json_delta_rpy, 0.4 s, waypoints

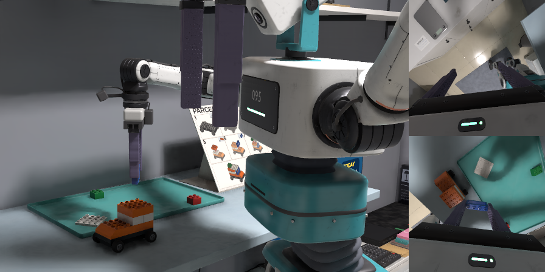R 332 -375 154, -1 0 -100, -24 -97 0, 63. L 372 427 428, 0 0 -100, 0 -100 0, 128. Base. Camera 537 1010 507, -26 -95 -18, -96 27 2

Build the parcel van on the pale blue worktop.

{"right": {"position": {"x": 51.2, "y": 95.8, "z": 0.7}, "rotation": {"roll": -0.1, "pitch": -0.4, "yaw": 35.2}, "grip": 0.41}, "left": {"position": {"x": 0.1, "y": 0.1, "z": -0.1}, "rotation": {"roll": -0.1, "pitch": 0.0, "yaw": 0.0}}}
